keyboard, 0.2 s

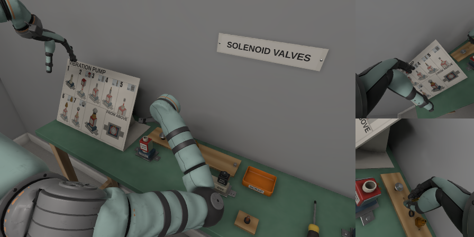R -30 519 637, 2 100 4, 13 -4 99, 6, tips 13 29 104, 20 47 105, 6 48 106. L -354 248 632, 0 100 0, -34 0 -94, 81, tips 13 10 103, 18 -89 104, 3 -90 105. Base. Camera 617, 1 58 81, 100 -1 0

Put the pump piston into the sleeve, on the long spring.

R> a39 r17 s11 i1 x6 thumb 0 2 -1 index -1 -2 -1 middle 0 -1 -1
